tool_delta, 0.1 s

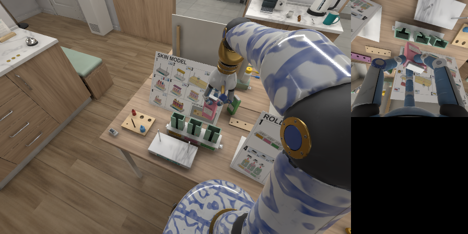R 153 447 396, -1 100 2, -75 -2 66, 22, tips 0 -17 145, 17 10 146, -17 10 146. Base. Camera 731, 0 81 58, 100 0 0

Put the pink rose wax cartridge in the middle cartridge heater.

R524531507500502476485t500513493i480491489m521490488 B500500500
